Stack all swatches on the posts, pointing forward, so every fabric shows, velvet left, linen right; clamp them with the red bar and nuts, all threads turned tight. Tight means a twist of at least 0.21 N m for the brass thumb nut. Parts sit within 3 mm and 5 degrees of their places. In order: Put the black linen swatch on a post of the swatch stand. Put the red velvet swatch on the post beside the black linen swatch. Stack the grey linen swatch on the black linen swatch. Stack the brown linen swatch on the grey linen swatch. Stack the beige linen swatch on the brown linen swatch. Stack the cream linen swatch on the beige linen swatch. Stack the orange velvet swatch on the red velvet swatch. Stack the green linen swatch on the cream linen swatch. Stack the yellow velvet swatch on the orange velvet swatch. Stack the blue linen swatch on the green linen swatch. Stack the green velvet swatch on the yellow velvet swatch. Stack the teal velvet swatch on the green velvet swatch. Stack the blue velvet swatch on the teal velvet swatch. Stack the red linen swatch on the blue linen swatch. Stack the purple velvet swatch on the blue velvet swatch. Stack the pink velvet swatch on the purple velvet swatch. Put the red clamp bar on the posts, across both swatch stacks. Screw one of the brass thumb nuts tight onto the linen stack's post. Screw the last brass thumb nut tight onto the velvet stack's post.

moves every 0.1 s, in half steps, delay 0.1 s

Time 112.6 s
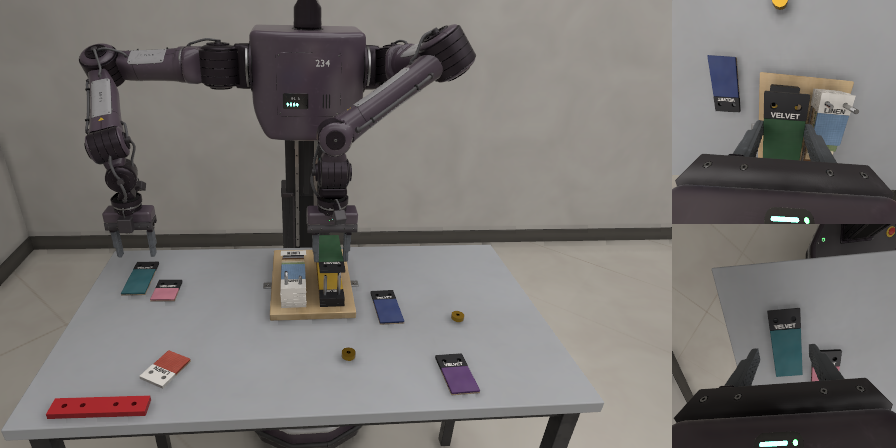C528 R376665509500600501600500509070e351559568 L499651486500600500400500491057e556537506

hold
hold
hold
L500498504
L502500505500502500500
L502500505
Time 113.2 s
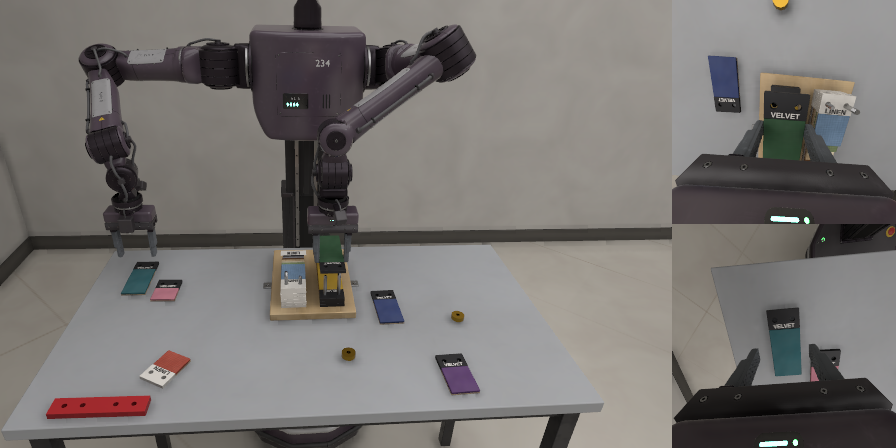C528 R376665509500600501600500509070e351559568 L499651486500600500400500492057e556537506

L502500505
L502502505
L501506503
L501508503
L501508503
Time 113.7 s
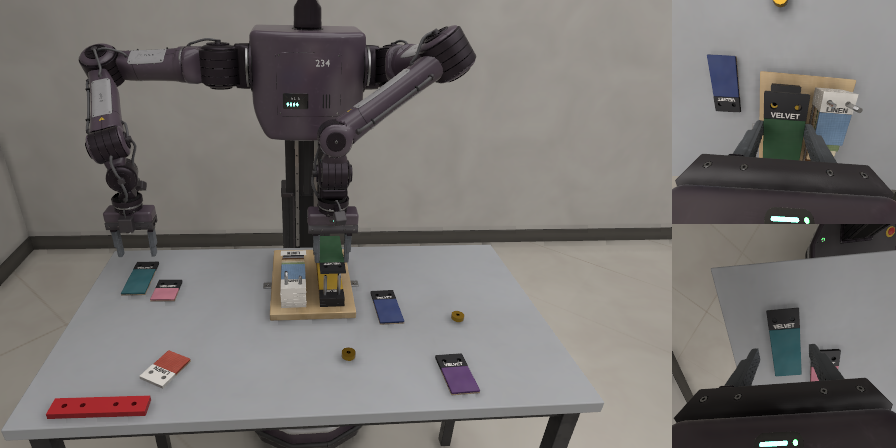C528 R376665509500600501600500509070e351559568 L499652487500600500400500492057e556538506

L501508503
L503506503
L503502503
hold
hold
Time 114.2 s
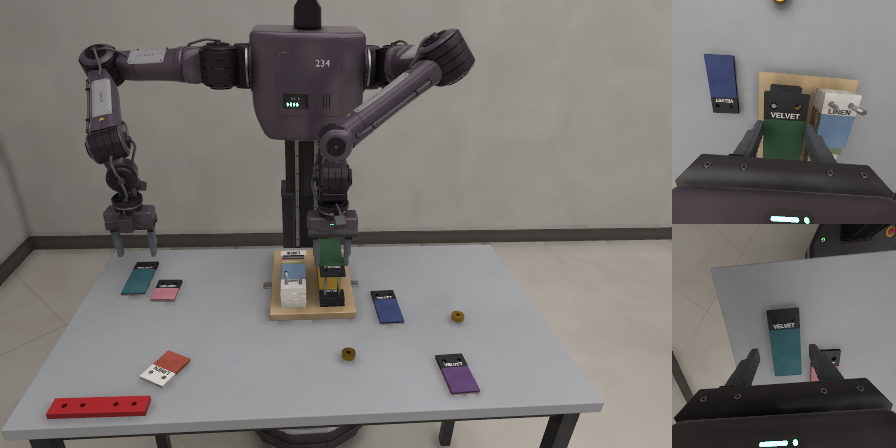C528 R376665509500600501600500509070e351559568 L500654487500600500400500492057e556539505

L501504503
L501508503502500501500
L501510503
L504510501
L503514503
L501518503
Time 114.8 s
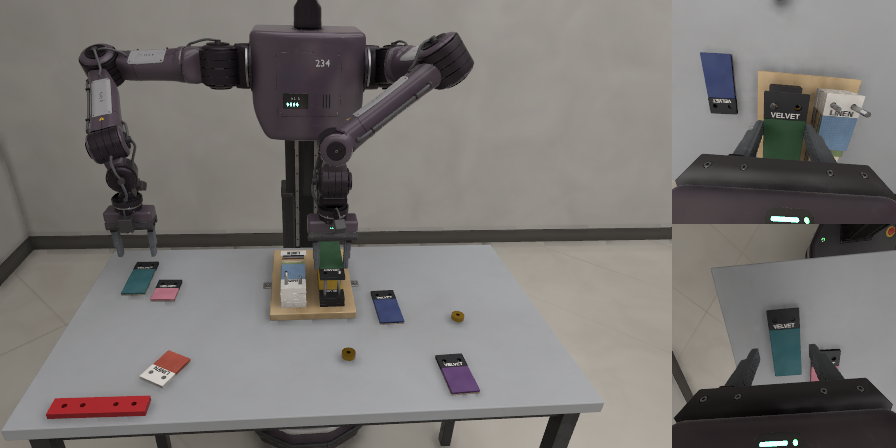C528 R376665509500600501600500509070e351559568 L500657487500600501400500492057e555541505

L501520503
R501500503 L501520503
R503506503 L501522503
R504514506 L501524503
R502528505 L504522501
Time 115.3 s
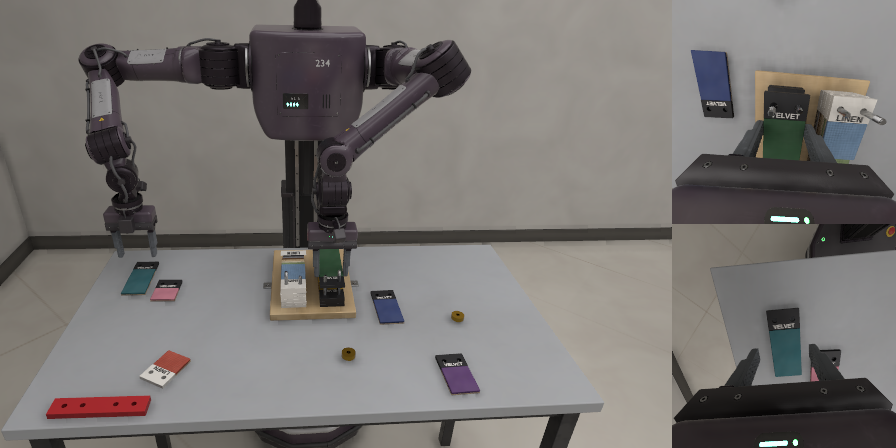C528 R377666509500600501600500509070e351559567 L499663487500600501400500492057e554545504

R502544505497500501500 L504520501
R503550503 L501518503
R501548503 L501516503
R501534503 L501510503e501520498
R501518503 L501504503e504522500
